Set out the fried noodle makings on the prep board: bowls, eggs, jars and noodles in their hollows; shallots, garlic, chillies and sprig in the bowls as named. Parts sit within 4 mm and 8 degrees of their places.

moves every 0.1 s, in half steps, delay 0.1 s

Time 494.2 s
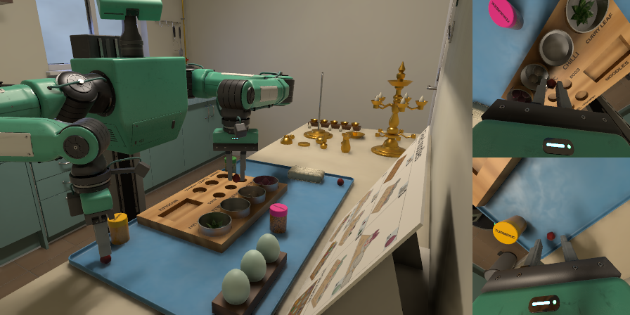C519 R437586378501600500550499413039e344525375 L502576434500600501400500504021e537527523

L498528452
L499522477
L502512494
hold
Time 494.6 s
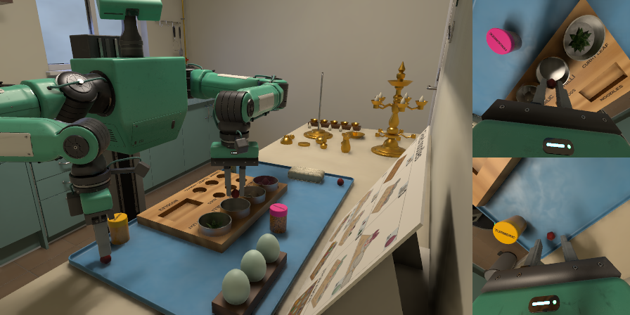C519 R437586378501600500550499413039e344525375 L502581424500600501400500500021e531529513

hold
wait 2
R499502502 L498504503
R497512500 L496518505
R497522500 L496532505
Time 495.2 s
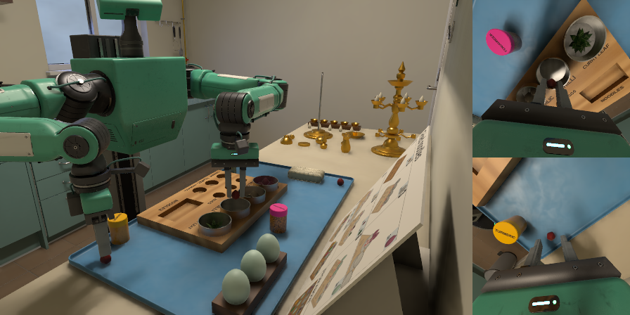C519 R437587378501600500550499413039e344525375 L502582424500600500400500500021e531529513

R497526500 L498536503
R499522502 L500532503
R499514504 L500524503
R500508503 L499514502497500500500
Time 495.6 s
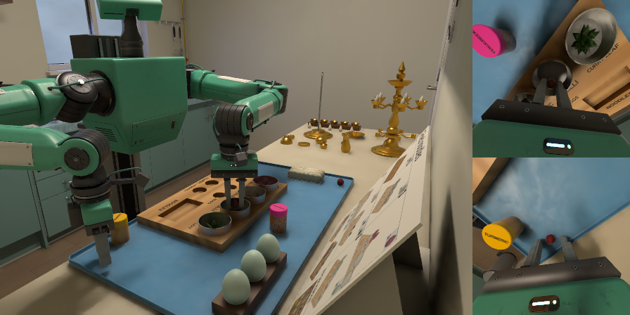C519 R436592377501600500550499413039e344526375 L502589425500600501400500500021e531533513

hold
R499498502500500500478 L499498504500500500510
L499496504500500500505
hold
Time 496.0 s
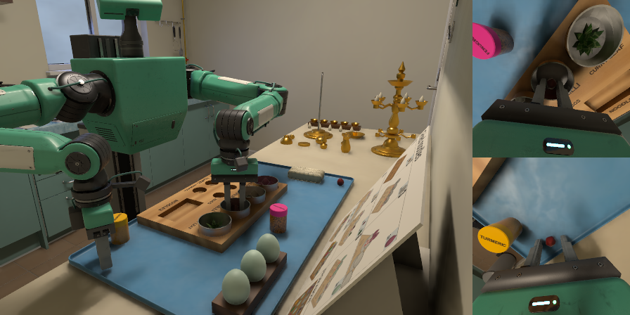C519 R437593377501600500550499413035e344526375 L501591425500600500400500500030e531534514

L499498502
R500492503 L499494502
R500480503500500500495 L499480502
R509462509 L500464503
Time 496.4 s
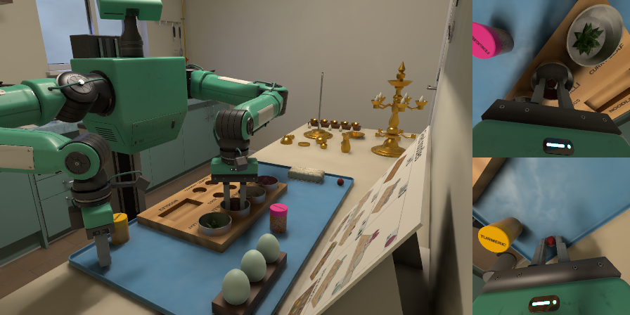C519 R437593377501600500550499413021e344526375 L501591425500600500400500500026e531534514

R525436520 L502450504
R545428533 L507452507500498500500
R564450544 L523472516
R580476553 L544492527500496500514
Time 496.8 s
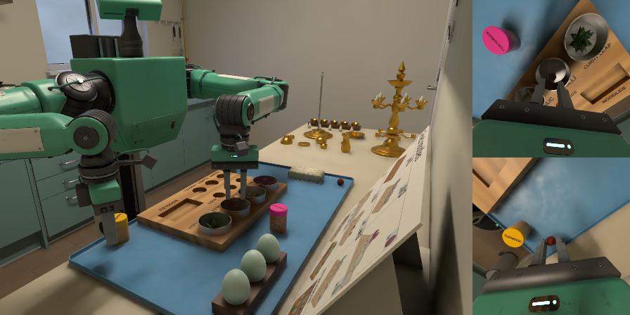C519 R442581381501600500550499413020e349531372 L502582425500600500400500499026e532529514

R588490559 L567500541500492500500
R590496560 L580498550500488500500
R587498561 L588498556500484500500
R585498559 L588498556500482500500
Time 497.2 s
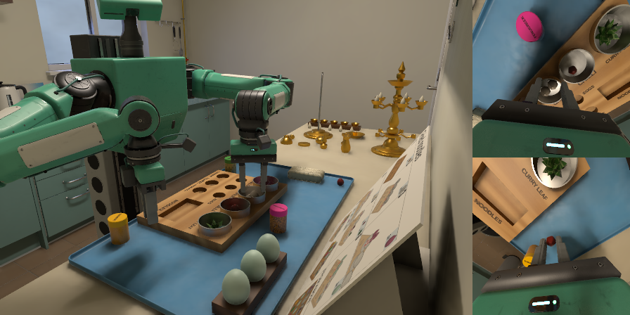C519 R460578393500600500550500413020e374548368 L515581433500600500400500494040e538529524

R584498558 L587498553500480500500
R585498559 L589498555500480500500
R588498559 L589500555500480500500
R585500557 L587500553500480500500
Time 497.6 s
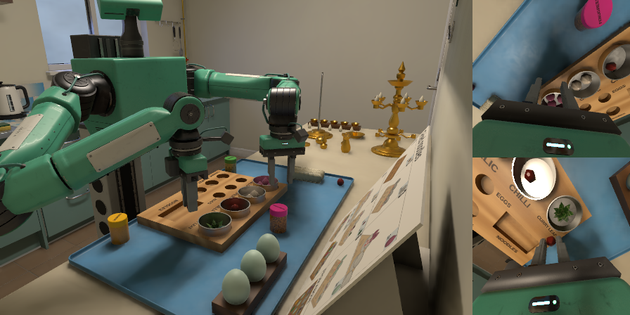C519 R479578406500600500550500413020e400557371 L535581445500600499402500479040e544529538

R576504552 L587498553500480500500
R562506545 L589498555501480498500
R539506528 L586498555501480498500
R519506514 L589498555500482500500
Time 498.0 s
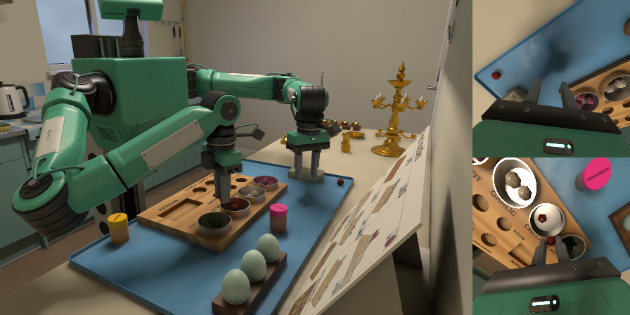C519 R495580417500600500550500413020e420560376 L554581457500600500406500465040e548529550

R505502506 L587496553500484500500
L584502551500484500500
L576514548500488500500
L562524540500492500500
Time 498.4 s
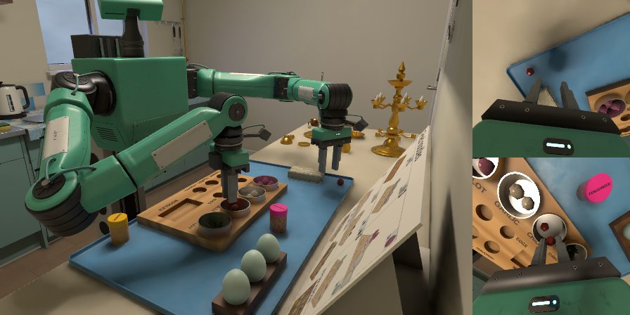C519 R498580419500600500550500413020e422560378 L573582468500600500412500453040e550528559

L538526525
L519520511
hold
hold
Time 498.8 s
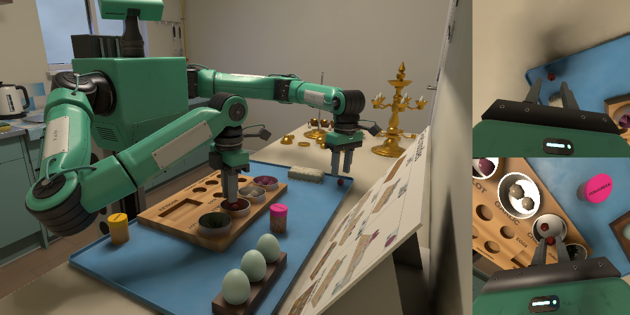C519 R498581419500600500550500413020e422560378 L583587474499600500413499450040e550531562

hold
hold
hold
R499504502 L497504500501500498500
R498520503 L497514498
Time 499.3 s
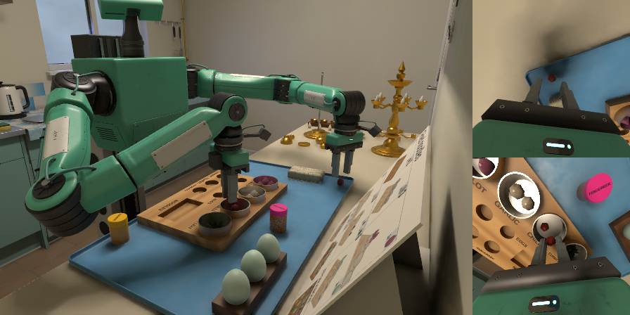C519 R498581419500600500550500413020e422560378 L583587474500600500413500450040e550531562

R498532503498502499500 L498522496
R499536502 L500524497
R499532502500500500500 L500522500
R497524500 L499516502
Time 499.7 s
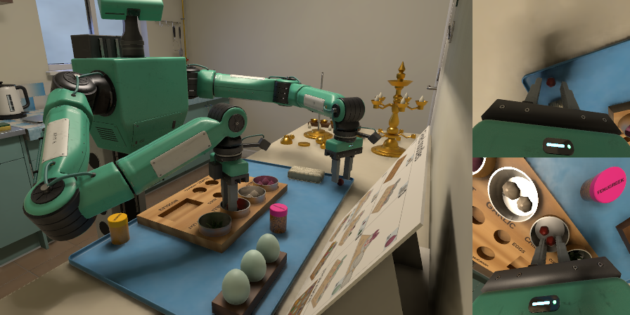C519 R498588419501600500549499413020e421563378 L583592474500600501413501450040e550533561

R497512500 L496508502
R499504502
R499500502500500500510 L499498502501500498478
R499500502500500500505
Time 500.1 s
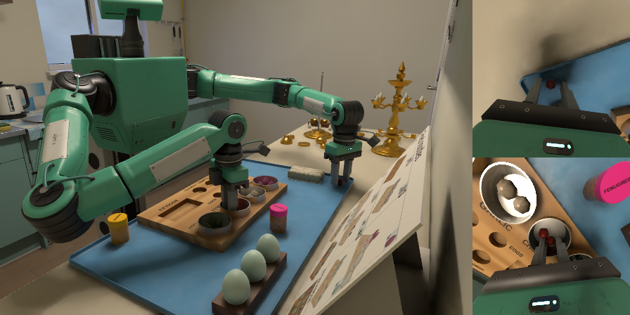C519 R498590419501600500549500413020e419564378 L583594474501600501413501450039e549534561

hold
L499498502498500499494
R499492502 L499492502
R499480502 L497480500
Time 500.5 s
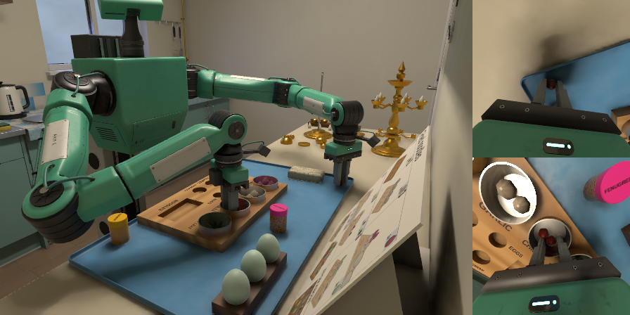C519 R498591419500600500549500413025e419564378 L583594474501600501413502450020e549534561

R499460502 L491462496
R497432500 L475436487500498500500
R499420492 L457428474500494500500
R500438476 L433446459502492501500
